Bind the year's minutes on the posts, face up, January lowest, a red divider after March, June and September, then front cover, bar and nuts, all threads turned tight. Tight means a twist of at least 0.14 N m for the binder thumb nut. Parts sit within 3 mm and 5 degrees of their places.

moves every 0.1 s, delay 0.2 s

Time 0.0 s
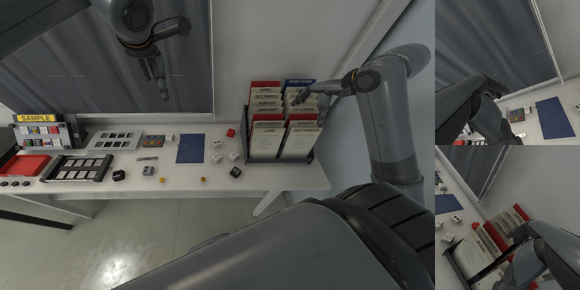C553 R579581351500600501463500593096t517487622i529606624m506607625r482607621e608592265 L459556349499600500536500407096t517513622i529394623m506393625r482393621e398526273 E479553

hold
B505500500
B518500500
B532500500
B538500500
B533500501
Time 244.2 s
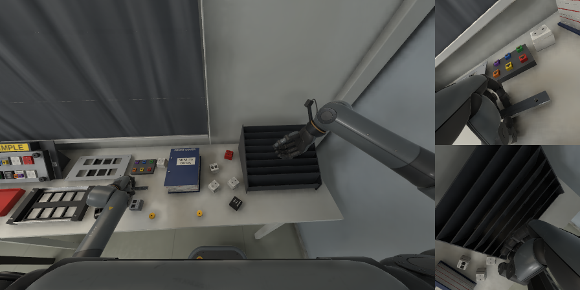C551 R562615343413550497550587502013t517532623i525562625m506561625r486562621e623565258 L390679324500600501530501405006t517471607i525440609m506456574r487460566e410611215 E500550

Lt500495499i499506498m500500497r500500497
Lm500500497r500500497
Lm500500497r500500497
Lm500500497r500500497
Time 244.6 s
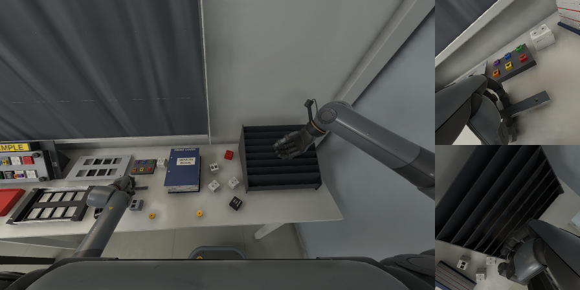C551 R562615343413550497550587502013t517532623i525562625m506561625r486562621e623565258 L390679324500600501530501405005t517470607i525441608m506456570r487460562e410611215 E500550

hold
Lm500500497r500499498
L499500500
L499498500
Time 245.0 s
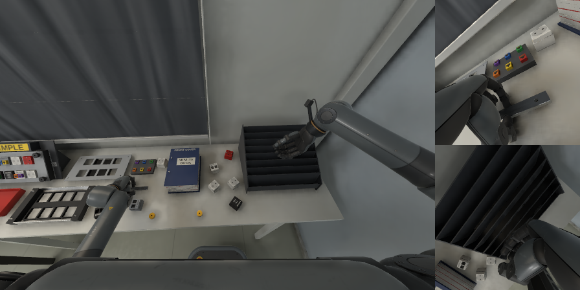C551 R562615343413550497550587502013t517532623i525562625m506561625r486562621e623565258 L390679324500600501530501405005t517470607i525441609m506456567r487460559e410611215 E500550

L500494500m500499498r500499499
L500488500
L501481500500501500500
L502473501500502500500
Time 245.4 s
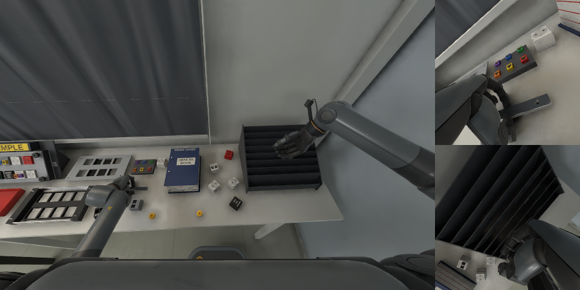C551 R562615343413550497550587502013t517532623i525562625m506561625r486562621e624565257 L391677324500600501530501405006t517470607i525441609m506455564r487458557e410610214 E500550

L504463503500504500500
L507457504499506500500
L511456506499510500500
L516462508500515500500
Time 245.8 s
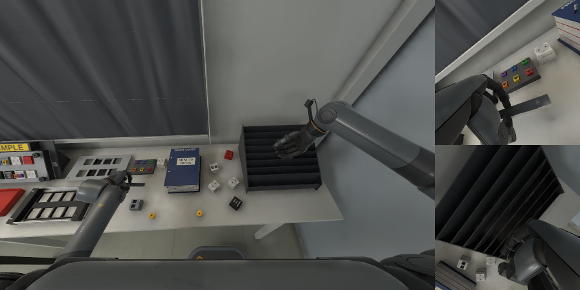C551 R562615343413550497550587502013t517532623i525562625m506561625r486562621e623565258 L392664325500600501526501404006t517470607i525441609m506455563r487458557e406607212 E500550

L522473511500521500500
L526486514500525500500
L529494516500527500500
L530499517500529500500
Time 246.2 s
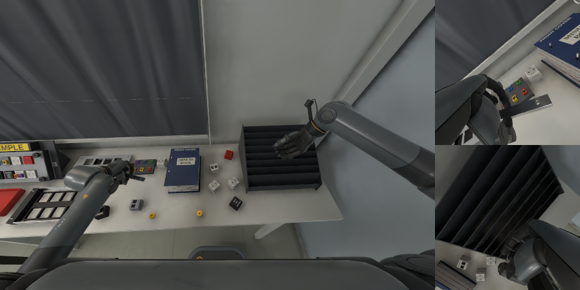C551 R562615343413550497550587502013t517532623i525562625m506561625r486562621e623565258 L400650329499600500501500400006t517470607i525441609m506455563r487458557e396601214 E500550

L531500517500530499500
L532500517500530499500
L532500517500530500500
L532500517500530500500
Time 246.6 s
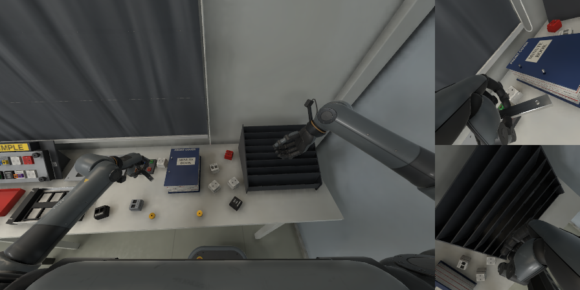C551 R562615343413550497550587502013t517532623i525562625m506561625r486562621e623565257 L413649336499600500459500409006t517470607i525441609m506455563r487458557e388594225 E500550

L531500516500530499500
L531499516500530499500
L532498517500529500500
L532498517500528500500
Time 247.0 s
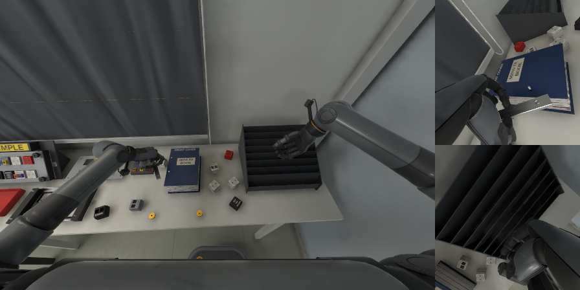C551 R562615343413550497550587502013t517532623i525562625m506561625r486562621e623565257 L426649343499600500423500436006t517470607i525441609m506455563r487458557e385591242 E500550

L530500516500524500500
L525502514500518500500
L516503508500511500500
L508503503500505500500
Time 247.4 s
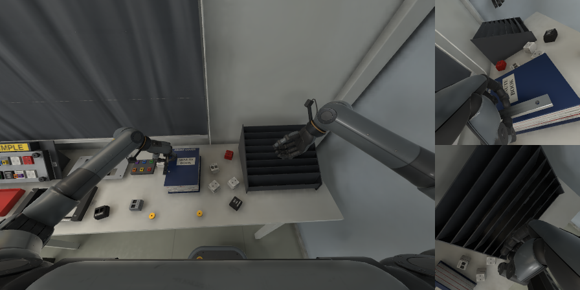C551 R562615343413550497550587502013t517532623i525562625m506561625r486562621e623565257 L439649350499600500405499470006t517470607i525441609m506455563r487458557e390592260 E500550

L503502501
hold
hold
Lt502495498i499506496r500499499
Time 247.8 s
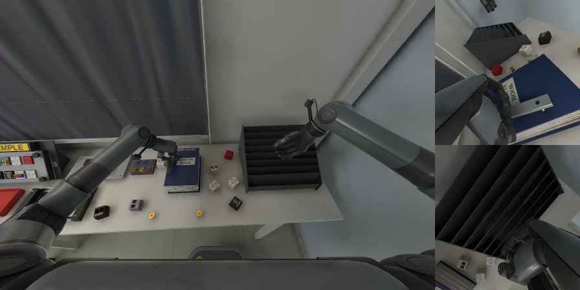C551 R562615343413550497550587502013t517532623i525562625m506561625r486562621e624565258 L443651352499600500403499477006t517470607i525441609m506455563r487458557e393593266 E500550

hold
hold
L499501499500500499500
L498501500499499498500
L498501500498498497500
